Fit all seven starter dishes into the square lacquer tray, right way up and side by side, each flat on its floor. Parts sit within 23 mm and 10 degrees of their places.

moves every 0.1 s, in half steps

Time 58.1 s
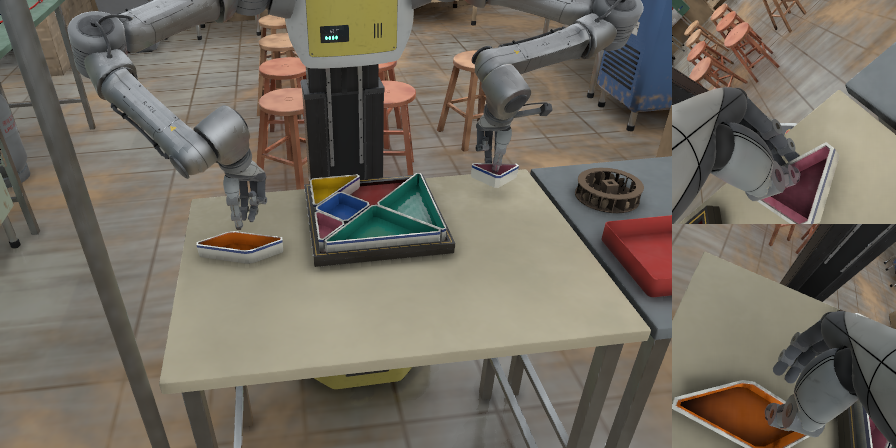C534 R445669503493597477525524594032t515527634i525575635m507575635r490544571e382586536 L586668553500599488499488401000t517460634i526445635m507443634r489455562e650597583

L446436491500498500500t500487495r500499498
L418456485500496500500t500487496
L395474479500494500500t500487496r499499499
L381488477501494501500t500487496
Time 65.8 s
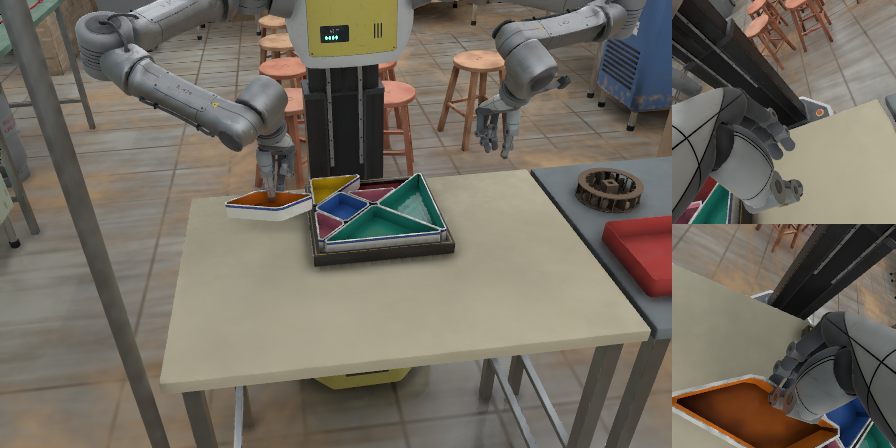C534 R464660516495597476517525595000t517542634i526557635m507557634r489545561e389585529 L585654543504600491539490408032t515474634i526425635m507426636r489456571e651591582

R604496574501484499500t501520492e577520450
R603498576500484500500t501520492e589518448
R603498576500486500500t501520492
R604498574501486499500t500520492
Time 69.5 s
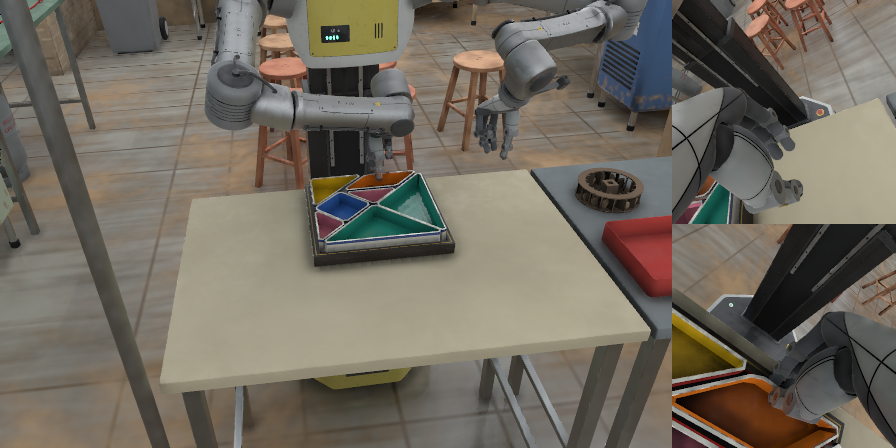C534 R519674554504597476487524596000t517542634i525557635m508557635r489546560e447604514 L585654543504600491539490408032t515474634i526425635m507426636r489456571e651591581

Rt499520492
Rt499520492
Rt499520492
Rt499517493i499491496m499494496
R499500501t499507498i500496499m499497499
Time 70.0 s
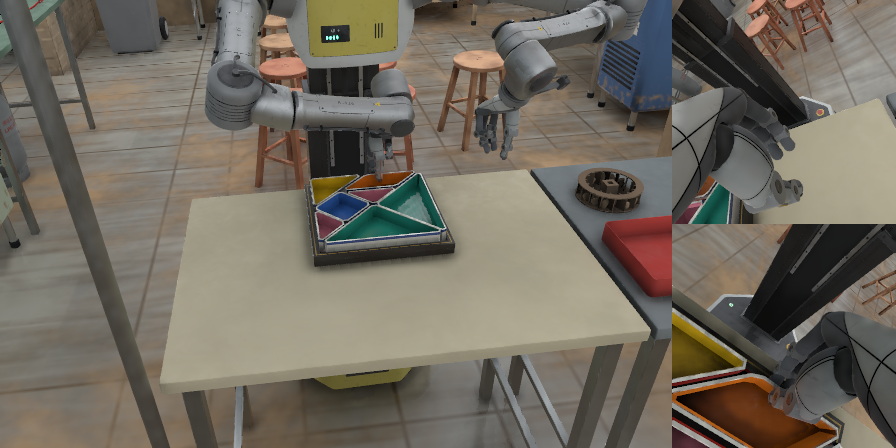C534 R519674554504597476487524596000t517542634i525557635m508557635r489546560e447605514 L585654543504600491539490408032t515474634i526425635m507426636r489456571e651591581

Rt500499500i499500500m500500501
R497500503i499501500m500501500
Ri499501500
R499494501t500500499i500502500m500502500
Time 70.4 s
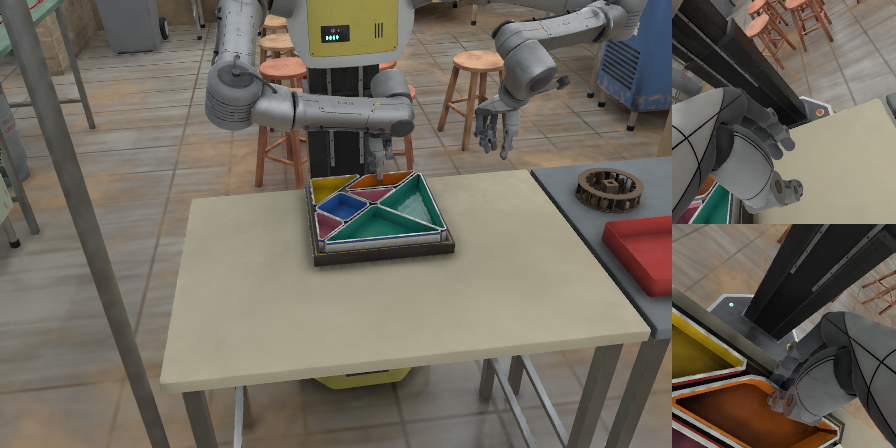C534 R519674554504597476487524596003t517539634i524558635m507558635r489546560e447605514 L585654543504600491539490408032t515474634i526425635m507426636r489456571e651591581

R499484501t500499499i500503500m500503500
R496458501t499494500i500507500m500507500r500499502
R493430501t498491500i501510500m500511500r500499506
R479412498t498489501i501512500m500513500r500497507
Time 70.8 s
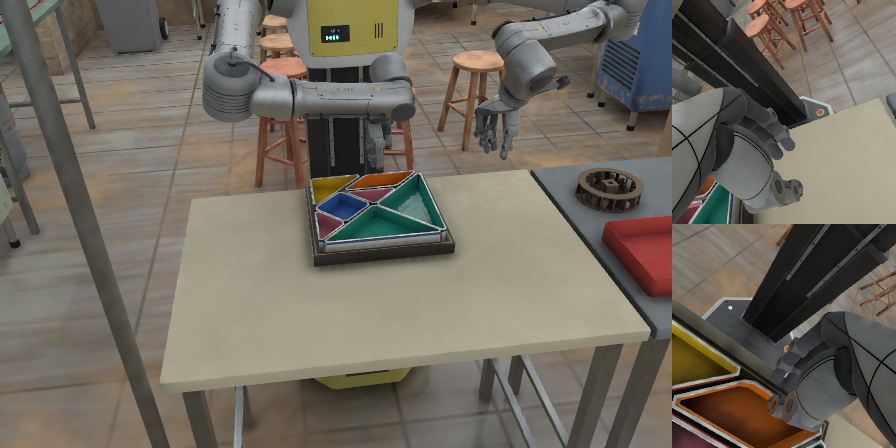C534 R518663554504597476487525596018t516533634i525567635m507567635r489545564e447600512 L585654543504600491539490408032t515474634i526425635m507426636r489456571e651591581

R459410495t498488500i501512500m500512500r500498507
R428428492t498488500i500512500m499512500r500499505
R400452489t498489500i500511500m499511500r500500504
R380470486t499493500i500508500
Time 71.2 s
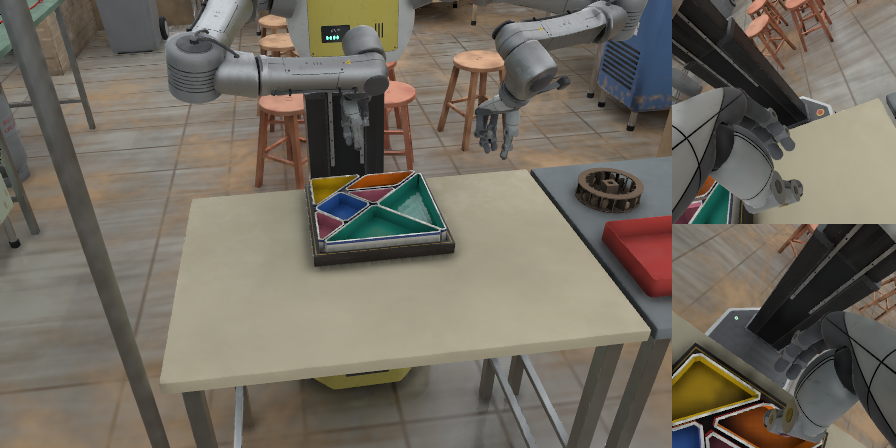C534 R502650552505597476487525596046t513519634i525581635m507582635r489543571e432590511 L585654543504600491539490408032t515474634i526425635m507426636r489456571e651591581

R374478486t500497500m500504500
R374482486
R377482486501500504500
R394484489
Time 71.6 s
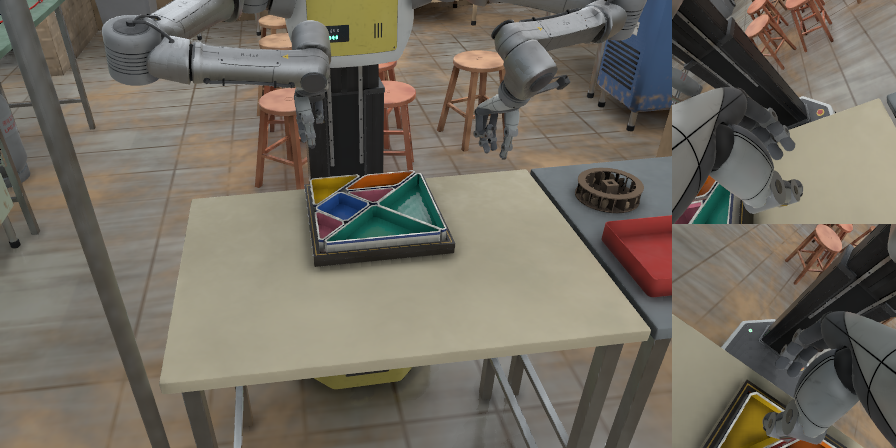C534 R477646548504597476487524596050t513517634i526584635m507584635r489543571e404583520 L584654543504600491539490408032t515474634i526425635m507426636r489456571e651591582

R415488491
R446494494
R475498497
R492498500
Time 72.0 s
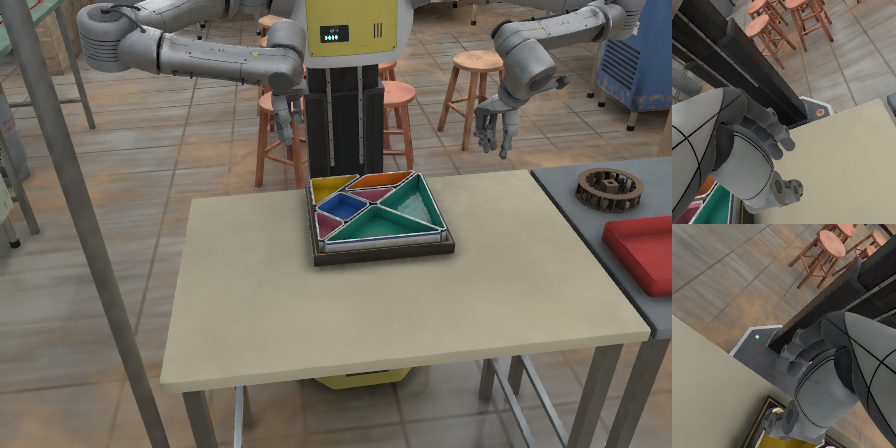C534 R467645547504597476487524596050t513517634i526584635m507584635r489543571e391579527 L584654543504600491539490408032t515474634i526425635m507426636r489456571e651591581

hold
hold
hold
hold
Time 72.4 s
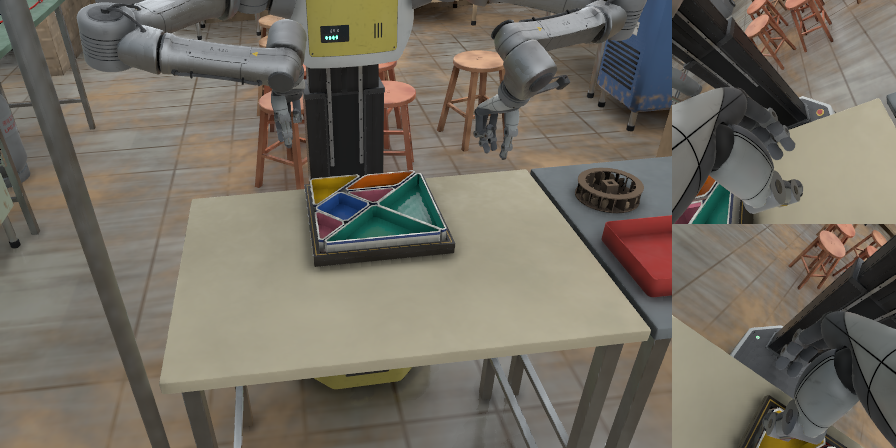C534 R467645547503597476487524596050t513517634i526584635m507584635r489543571e391579528 L584654543504600491539490408032t515474634i526425635m507426636r489456571e651591581

hold
hold
hold
hold
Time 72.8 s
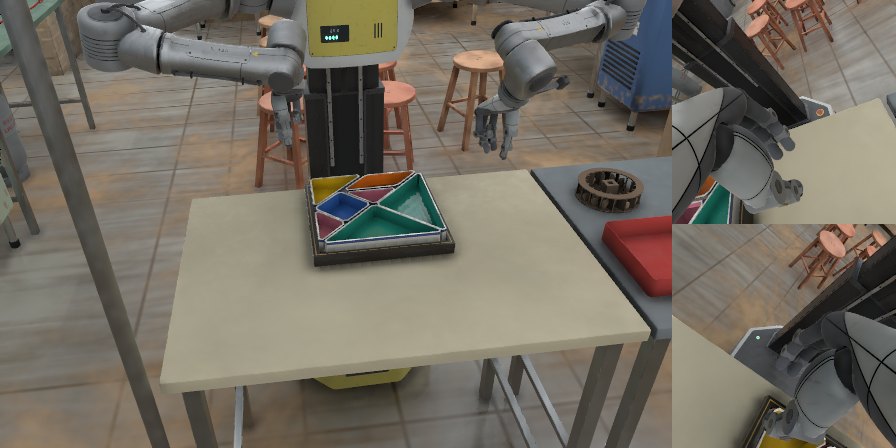C534 R467645547503597476487524596050t513517634i526584635m507584635r489543571e391579528 L584654543504600491539490408032t515474634i526425635m507426636r489456571e651591581

done
